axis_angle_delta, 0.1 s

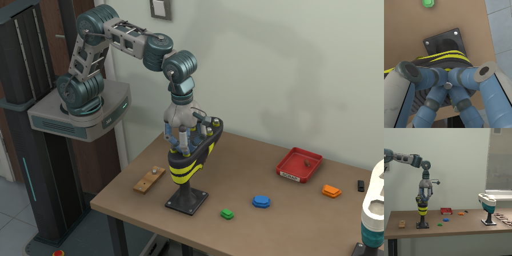R 571 -207 228, 0 0 -100, -94 -35 0, 6, tips 0 -12 156, 12 0 156, 0 13 157, -13 0 157. Base. Camera 1162 -1353 1157, -37 74 -56, 91 41 -5

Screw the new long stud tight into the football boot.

position: -0.1 0.0 0.0; rotation: -0.02 0.01 -1.00 11.8; gripper: 0.0; thumb: 0.0 0.3 -0.1; index: -0.4 0.0 -0.2; middle: 0.0 -0.4 -0.2; ring: 0.5 0.0 -0.2
base: 0.0 0.0 0.0
